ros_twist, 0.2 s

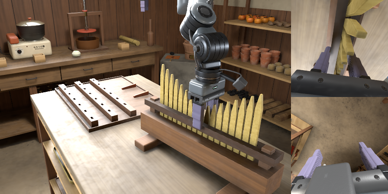R 397 -431 1193, 0 0 -100, 0 -100 0, 94. L -101 871 1016, 0 0 -100, 59 81 0, 44. Base. Camera -110 1570 1376, 23 -89 -39, -97 -24 -1

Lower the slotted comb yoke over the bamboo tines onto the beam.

right_twist: {linear: {x: 0.000, y: 0.000, z: 0.000}, angular: {x: 0.00, y: 0.00, z: 0.00}}
right_gripper: {position: 0.094}
left_twist: {linear: {x: 0.001, y: 0.002, z: -0.076}, angular: {x: 0.00, y: 0.00, z: 0.00}}
left_gripper: {position: 0.034}
cmd_vel: {linear: {x: 0.000, y: 0.000}, angular: {z: 0.00}}
